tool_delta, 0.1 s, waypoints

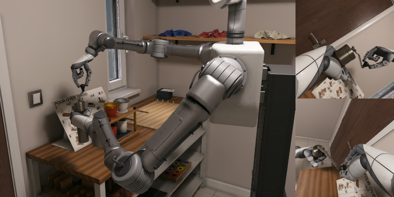R -317 304 1337, 8 100 -4, -92 5 -38, 9, tips 16 34 134, 16 71 136, 8 49 68, -11 46 60. L -306 401 1261, -4 -16 99, 99 10 5, 0, tips 18 -41 121, 22 -46 100, 6 -33 91, -9 -28 80. Base. Camera 1564, 0 27 96, 100 1 0

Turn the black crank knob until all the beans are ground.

R502499502500500500509t499492500i500505500m499499505r500497505 L500499500500500500500t510454476i499498457m499489464r500483471 B500501500
